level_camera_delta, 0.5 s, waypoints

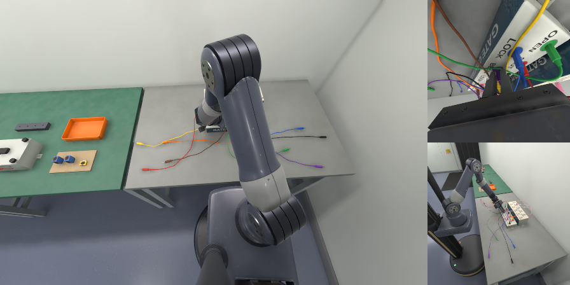R 67 673 519, 47 74 48, -72 0 70, 11. Base. Camera 739, 0 87 50, 100 0 0

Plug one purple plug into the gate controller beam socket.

R500496500500500500512 B500500500
